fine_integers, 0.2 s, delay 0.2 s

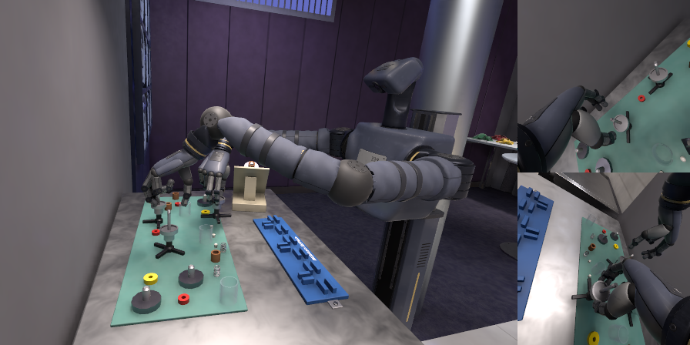R 586 -69 961, 1 0 -100, 54 84 0, 37, tips 15 20 124, 24 73 126, 6 73 125, -10 41 57, -21 40 52. L 728 40 1002, 0 0 -100, -97 25 0, 52, tips 15 -14 124, 24 -80 125, 6 -80 125, -10 -40 66, -22 -39 59. Base. Camera 777 749 1281, -35 -90 -27, -94 34 8
58558,-6920,96070,8739,30062,-24,3719,1496,2036,12417,2383,7256,12560,632,7254,12491,-957,4053,5737,-2141,4033,5226,72771,4019,100204,-19149,24843,-1,5166,1508,-1351,12439,2385,-8005,12542,613,-8027,12540,-992,-4025,6641,-2150,-3869,5924,0,0,0

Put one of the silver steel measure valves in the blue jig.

52536,-5510,96595,16419,26774,65,2264,1581,3490,12136,2277,6429,12415,625,6553,12297,-1056,4137,5670,-2167,4201,5074,72772,4070,100180,-19150,24836,-5,5170,1515,-1323,12440,2384,-7938,12540,609,-8039,12538,-1004,-4013,6570,-2118,-3912,5885,-18,-1,7
